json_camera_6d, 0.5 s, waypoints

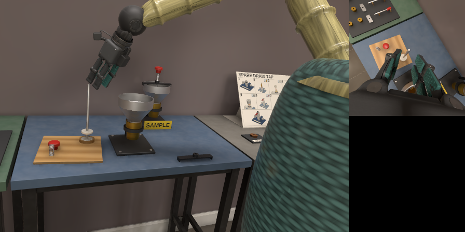R -252 -121 907, -56 71 43, 39 -23 89, 37. Camera 1215, 13 -94 -30
{"arm": {"position": [-0.252, -0.121, 0.907], "rotation": [-0.732, -0.666, 0.143, 0.387, -0.233, 0.892], "gripper": 0.037}}

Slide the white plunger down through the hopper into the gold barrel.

{"arm": {"position": [-0.291, -0.084, 0.933], "rotation": [-0.732, -0.667, 0.143, 0.387, -0.233, 0.892], "gripper": 0.037}}
